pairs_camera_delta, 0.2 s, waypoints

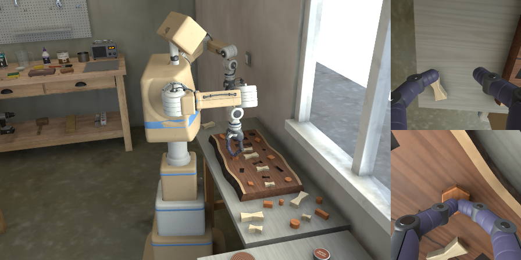R 196 121 1816, 4 89 45, -81 -23 54, 0, tips 0 -4 145, 0 8 145. L 204 -164 2161, 4 89 45, 34 41 -85, 40, tips 0 29 146, 0 -28 147. Base. Camera 996, -4 -89 -45

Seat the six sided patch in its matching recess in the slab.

R: position x=-2 y=+15 z=+6 rotation rx=-0.1 ry=-0.2 rz=+0.4 thumb thumb_x=+0 thumb_y=+11 thumb_z=-4 index index_x=+0 index_y=-17 index_z=-7 | L: position x=+1 y=+0 z=+0 grip=+1 thumb thumb_x=+0 thumb_y=+0 thumb_z=+0 index index_x=+0 index_y=+0 index_z=+0 | base forward=+0 left=+0 turn_left=+0.0
